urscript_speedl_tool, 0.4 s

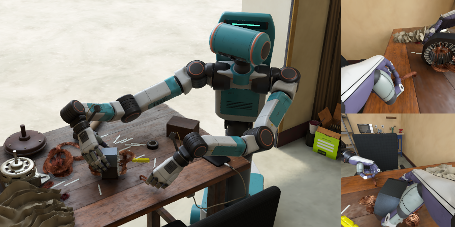R -233 1062 1558, 61 79 3, 5 -1 -100, 93, tips 16 -14 121, 22 104 119, 4 108 122, -13 109 117, -28 98 101. L -66 1121 1487, -43 84 33, 60 0 80, 0, tips 19 -42 102, 20 -55 102, 7 -32 73, -8 -28 68, -16 -30 58. Camera 1145, 0 49 87, 100 0 0

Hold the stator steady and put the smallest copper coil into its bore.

speedl(in_tool([0.000, 0.000, 0.000, 0.00, 0.00, 0.00]), a=5) # right
rq_move(9) # right
set_thumb([0.000, 0.000, 0.000]) # right
set_index([0.000, 0.000, 0.000]) # right
set_middle([0.000, 0.000, 0.000]) # right
set_ring([0.000, 0.000, 0.000]) # right
set_little([0.000, 0.000, 0.000]) # right
speedl(in_tool([0.003, 0.001, -0.002, 0.00, 0.00, 0.00]), a=5) # left
rq_move(255) # left
set_thumb([-0.001, -0.003, 0.002]) # left
set_index([-0.001, 0.004, 0.000]) # left
set_middle([0.000, -0.002, -0.003]) # left
set_ring([0.000, -0.001, -0.005]) # left
set_little([0.000, 0.000, 0.000]) # left
